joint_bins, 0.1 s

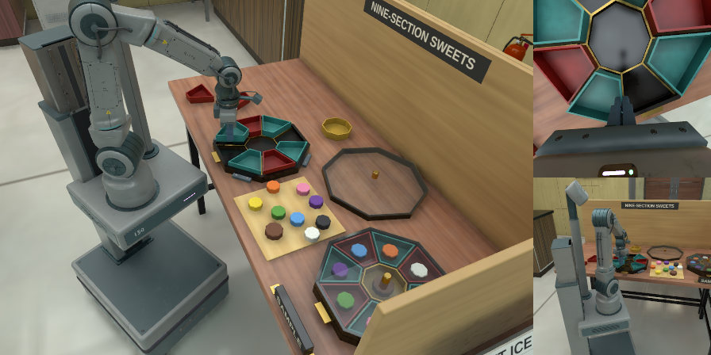R joints -37 -2 25 129 1 53 20, 208 296 52, -1 1 -100, 67 -74 -1, 2. Torso joints 326. Base. Camera 914 -368 790, -46 56 -69, 75 66 3

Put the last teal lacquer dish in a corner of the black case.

128 130 128 129 127 125 130 0 128 128 128 128
